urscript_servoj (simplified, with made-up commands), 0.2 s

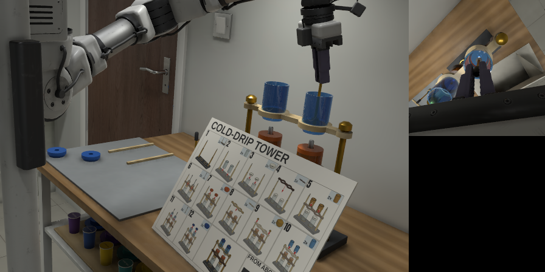R joints -11 110 75 81 80 96 146, 735 -328 392, 19 -16 -97, -64 -77 0, 10. Torso joints 681. Base. Camera -218 -710 548, 77 56 -30, 60 -79 8
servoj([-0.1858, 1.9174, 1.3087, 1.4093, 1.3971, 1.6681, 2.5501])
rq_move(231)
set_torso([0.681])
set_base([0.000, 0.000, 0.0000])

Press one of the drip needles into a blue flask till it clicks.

servoj([-0.1876, 1.9133, 1.3111, 1.4148, 1.3994, 1.6641, 2.5478])
rq_move(255)
